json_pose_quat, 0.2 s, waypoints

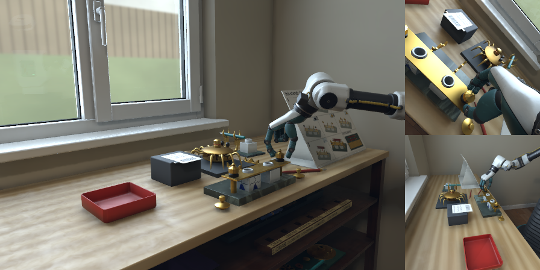R 462 -469 89, 0 0 -100, 96 -27 0, 31, tips 15 24 124, 24 70 125, 7 70 125, -10 40 65, -21 39 59. Base. Camera 384 495 317, 32 -93 -18, -95 -32 -2
{"arm": {"position": [0.462, -0.469, 0.089], "rotation": [0.002, -0.797, -0.604, -0.001], "gripper": 0.031, "thumb": [0.015, 0.024, 0.124], "index": [0.024, 0.070, 0.125], "middle": [0.007, 0.070, 0.125], "ring": [-0.010, 0.040, 0.065], "little": [-0.021, 0.039, 0.059]}, "base": [0.000, 0.000, 0.000]}

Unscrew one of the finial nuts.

{"arm": {"position": [0.463, -0.468, 0.088], "rotation": [0.002, -0.920, -0.393, -0.001], "gripper": 0.026, "thumb": [0.015, 0.027, 0.124], "index": [0.024, 0.065, 0.125], "middle": [0.007, 0.066, 0.125], "ring": [-0.010, 0.040, 0.066], "little": [-0.021, 0.039, 0.060]}}
